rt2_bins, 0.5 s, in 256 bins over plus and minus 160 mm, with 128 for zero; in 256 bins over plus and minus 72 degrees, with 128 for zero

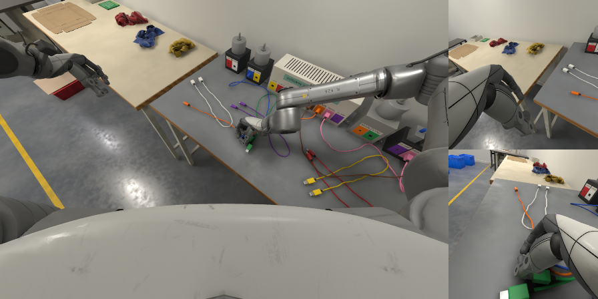R 472 -67 823, -20 35 -91, 87 49 0, 0, tips 18 40 122, 19 58 123, 7 47 81, -11 43 72. L 531 388 1048, 9 -33 -94, -97 -26 0, 13, tips 16 -30 122, 18 -71 124, 6 -47 80, -11 -43 71. Base. Head 0 62. Camera 118 1 1390, 47 0 -88, 0 -100 0

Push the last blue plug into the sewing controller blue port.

0 128 128 128 128 128 128 254 129 137 123 131 119 121 128 128 124 128 128 126 128 128 128 128 128 128 223 128 128 128 128 128 128 128 128 128 128 128 128 128 128 128 128 128
